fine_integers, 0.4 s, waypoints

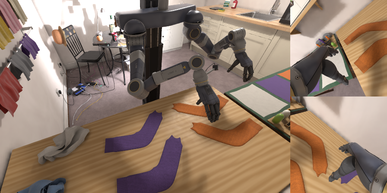R 563 -53 947, 4 0 -100, 100 -1 4, 96, tips 15 -12 123, 21 106 124, 4 106 125, -13 107 122, -28 104 102. L 441 310 965, 0 0 -100, -100 0 0, 96, tips 15 12 123, 21 -106 124, 4 -106 125, -13 -107 122, -28 -104 102. Base. Camera 836 -507 1449, -67 31 -67, 44 90 -3
56324,-5321,94680,22159,21904,478,9600,1497,-1203,12307,2111,10565,12424,395,10633,12532,-1254,10669,12163,-2815,10436,10223,44076,31048,96485,22191,-22191,2,9600,1507,1202,12308,2109,-10567,12423,400,-10621,12530,-1253,-10690,12154,-2813,-10438,10222,0,0,0

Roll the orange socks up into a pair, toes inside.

55655,-5811,93220,22480,21953,19,9600,1492,-1200,12307,2112,10562,12425,393,10631,12533,-1256,10665,12164,-2816,10434,10224,44082,31078,96489,22202,-22199,3,9600,1507,1202,12308,2109,-10567,12423,400,-10621,12530,-1253,-10690,12154,-2813,-10438,10221,-23,-25,-1
